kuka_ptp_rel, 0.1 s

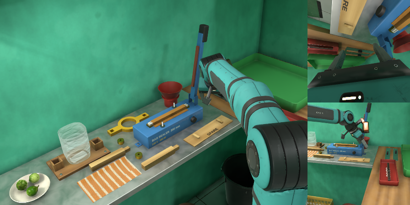R joints 56 -2 106 -13 46 24, 413 -579 958, 15 -50 -85, 96 29 0, 84. Camera 29 486 1656, 45 -72 -53, -87 -49 -7

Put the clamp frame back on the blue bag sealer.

PTP_REL {A1 2.46, A2 1.88, A3 -1.52, A4 6.34, A5 -0.31, A6 -11.67}
GRIP(93.2)
